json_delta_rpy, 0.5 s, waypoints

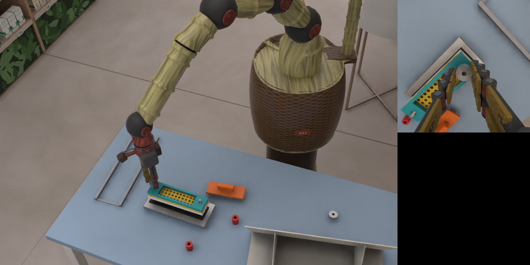R 443 -555 125, 0 1 -100, -91 -40 0, 27. Base. Camera 1523 -297 1489, -69 -5 -72, 1 100 -8

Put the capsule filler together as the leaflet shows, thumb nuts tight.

{"arm": {"position": {"x": -0.3, "y": 0.2, "z": -13.0}, "grip": 0.16}, "base": {"forward": 0.0, "left": 0.1, "turn_left": 0.0}}
